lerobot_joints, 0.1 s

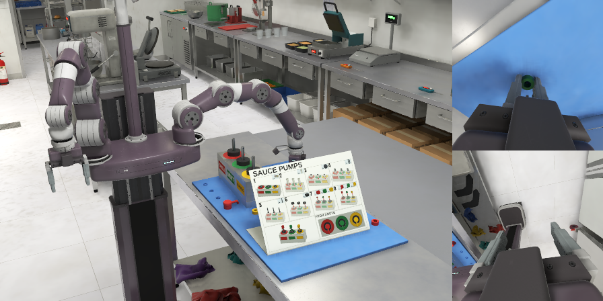R joints 22 2 15 110 0 53 -22, 359 -311 345, 0 0 -100, 0 -100 0, 94. L joints 88 65 17 64 0 33 -37, 73 676 27, 0 0 -100, 78 -62 0, 26. Torso joints 884. Base. Camera 1901 -415 1023, -86 36 -37, 40 92 -4
{"right_j1.pos": 22.5, "right_j2.pos": 2.3, "right_j3.pos": 15.1, "right_j4.pos": 109.8, "right_j5.pos": 0.0, "right_j6.pos": 52.9, "right_j7.pos": -22.5, "right_grip.pos": 100, "left_j1.pos": 88.5, "left_j2.pos": 65.4, "left_j3.pos": 17.0, "left_j4.pos": 64.1, "left_j5.pos": -0.3, "left_j6.pos": 33.2, "left_j7.pos": -36.7, "left_grip.pos": 28, "t1.pos": 883.6, "forward.pos": 0.0, "left.pos": 0.0, "turn_left.pos": 0.0}

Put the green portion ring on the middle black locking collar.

{"right_j1.pos": 22.6, "right_j2.pos": 2.4, "right_j3.pos": 15.1, "right_j4.pos": 109.7, "right_j5.pos": 0.0, "right_j6.pos": 52.9, "right_j7.pos": -22.6, "right_grip.pos": 100, "left_j1.pos": 88.6, "left_j2.pos": 61.0, "left_j3.pos": 17.9, "left_j4.pos": 67.6, "left_j5.pos": -0.1, "left_j6.pos": 32.7, "left_j7.pos": -36.1, "left_grip.pos": 22, "t1.pos": 883.6, "forward.pos": 0.0, "left.pos": 0.0, "turn_left.pos": 0.0}
